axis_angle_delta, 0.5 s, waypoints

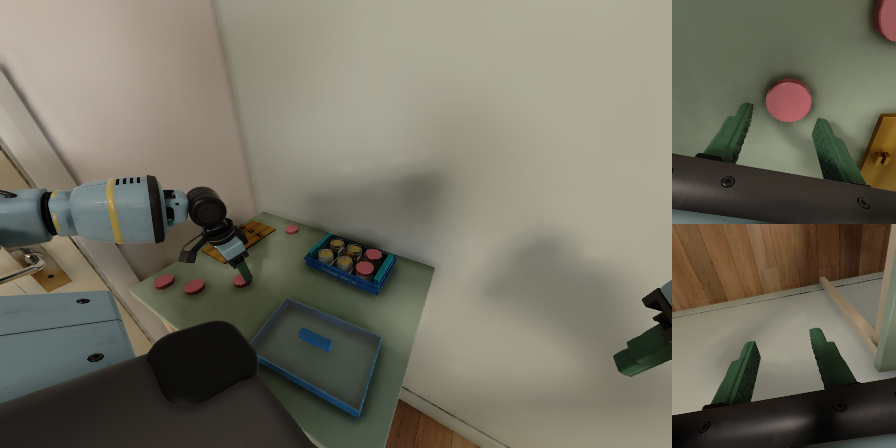R 497 -128 542, 14 4 -99, -24 97 0, 50. L 349 548 372, 15 -1 -99, 6 100 0, 59. Base. Head 41 32. Camera 182 59 801, 64 56 -53, 66 -75 0

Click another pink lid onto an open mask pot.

right position: 0.0 0.0 0.0
left position: -0.3 0.3 -3.1; rotation: -0.37 0.64 0.67 0.7
base: 0.0 0.0 0.0
head: 0.1 0.0
